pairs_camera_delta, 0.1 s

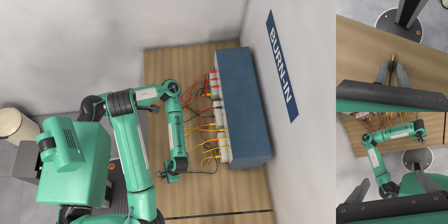R -121 3 1053, 6 13 99, 8 99 -14, 110. L -18 343 1586, -35 46 82, -23 -89 40, 22. Base. Camera 1611, -8 -38 -92

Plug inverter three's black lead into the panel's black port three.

R: position x=+0 y=+0 z=+0 | L: position x=+1 y=+3 z=+6 rotation rx=+0.4 ry=+0.1 rz=-0.1 grip=-22 | base forward=+0 left=+0 turn_left=+0.0
